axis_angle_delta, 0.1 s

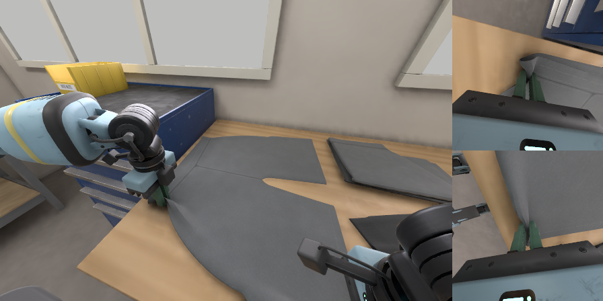R 332 -125 820, 0 1 -100, 100 -1 0, 9. L 447 260 816, 0 0 -100, 100 -1 0, 8. Base. Head 17 34. Camera 252 26 1146, 79 24 -56, 30 -96 0

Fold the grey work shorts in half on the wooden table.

right position: -0.1 0.0 1.5; rotation: -0.06 1.00 0.00 2.1; gripper: 0.5
left position: -0.6 0.0 0.8; rotation: 0.16 0.99 0.00 2.2; gripper: 0.8
base: 0.0 0.0 0.0
